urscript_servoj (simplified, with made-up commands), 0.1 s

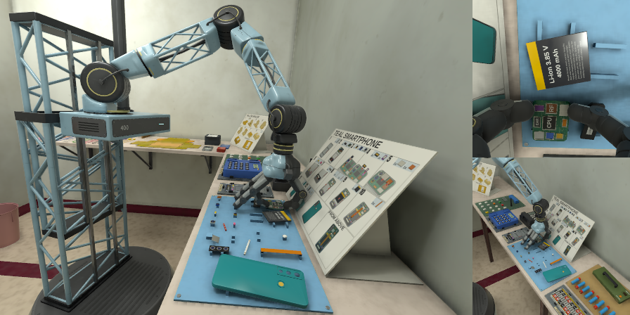R joints -31 58 -44 105 58 44 120, 708 -22 12, -1 0 -100, -97 -23 1, 42, tips 0 -34 158, 30 125 157, 0 31 160, -30 124 157. Torso joints 531. Camera 740 -684 314, -25 94 -22, 96 27 6
servoj([-0.5334, 1.0119, -0.7744, 1.8259, 1.0102, 0.7724, 2.1023])
rq_move(185)
set_thumb([0.000, -0.034, 0.158])
set_index([0.030, 0.125, 0.157])
set_middle([0.000, 0.031, 0.160])
set_ring([-0.030, 0.124, 0.157])
set_torso([0.531])

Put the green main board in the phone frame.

servoj([-0.5315, 1.0139, -0.7715, 1.8256, 1.0131, 0.7695, 2.1000])
rq_move(186)
set_thumb([0.000, -0.037, 0.159])
set_index([0.030, 0.121, 0.160])
set_middle([0.000, 0.028, 0.160])
set_ring([-0.030, 0.120, 0.161])
